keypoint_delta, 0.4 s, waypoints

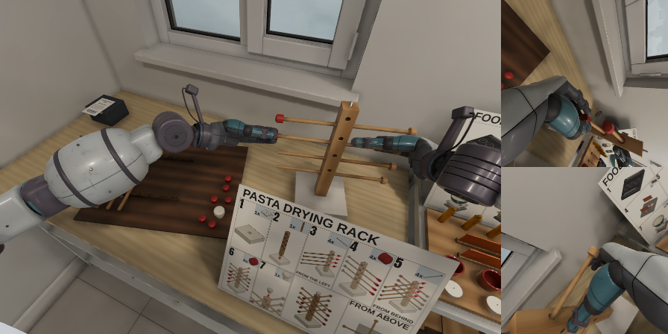R 313 429 475, -66 38 64, 74 46 49, 119, tips 21 -14 152, 30 130 153, 6 130 154. L 53 429 505, 99 -1 -15, -11 -71 -70, 13, tips 21 -42 153, 34 -74 154, 9 -75 154. Base. Head 17 48. Camera 685, 0 74 67, 100 0 0

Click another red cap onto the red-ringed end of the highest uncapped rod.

R500500500503502503497498498t500500500i500500500m500500500 L505507504500503506498485488t501490498i499505498m500505498 B500500500
